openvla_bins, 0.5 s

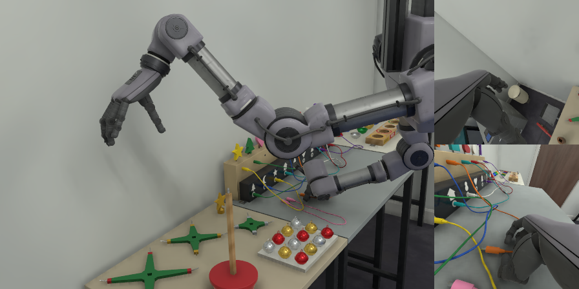R 351 201 1772, -25 74 62, 76 -25 60, 11, tips 15 29 108, 22 65 110, 5 44 74, -11 40 66, -27 38 59. L -177 -24 1018, 11 96 25, 90 -21 39, 96, tips 15 12 123, 26 -105 124, 5 -106 125, -16 -106 122, -40 -102 103. Base. Camera 806, -6 -94 -34

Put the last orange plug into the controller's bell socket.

123 128 130 128 128 128 29 129 130 128 128 127 128 128 128 128 128 128 128 128 128 128 128 128 128 128 128 128 255 128 128 128 128 128 128 128 128 128 128 128 128 128 128 128 128 128 128
